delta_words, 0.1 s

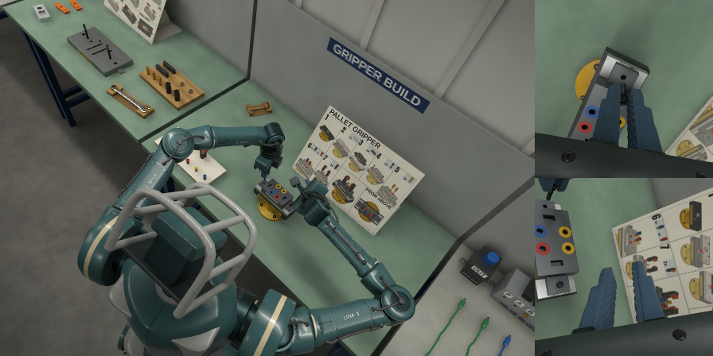R 243 1022 690, 1 58 82, 53 -69 49, 18. L 120 1099 786, 0 100 1, 52 0 85, 9. Base. Camera 1253, 9 82 57, 99 -11 0

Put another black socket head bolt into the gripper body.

R left 12 down 36 away 2 tipnear 14 cw 1 tipleft 2 L right 0 ccw 1 close 9 B500500500
